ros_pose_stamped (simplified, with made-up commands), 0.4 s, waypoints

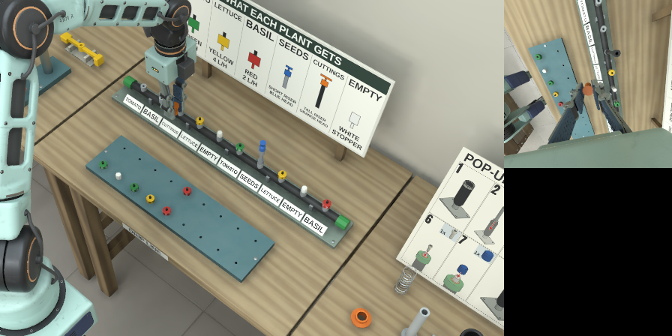R 548 112 168, -1 -1 -100, 100 1 -1, 19. Base. Camera -144 -575 1290, 49 33 -81, 62 -78 6
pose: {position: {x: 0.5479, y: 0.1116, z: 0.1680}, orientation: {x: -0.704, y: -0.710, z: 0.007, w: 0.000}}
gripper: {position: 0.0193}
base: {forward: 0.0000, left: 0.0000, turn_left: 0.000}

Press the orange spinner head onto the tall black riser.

pose: {position: {x: 0.6088, y: 0.1528, z: 0.2072}, orientation: {x: -0.704, y: -0.711, z: 0.005, w: 0.001}}
gripper: {position: 0.0000}
base: {forward: -0.0001, left: 0.0000, turn_left: 0.000}
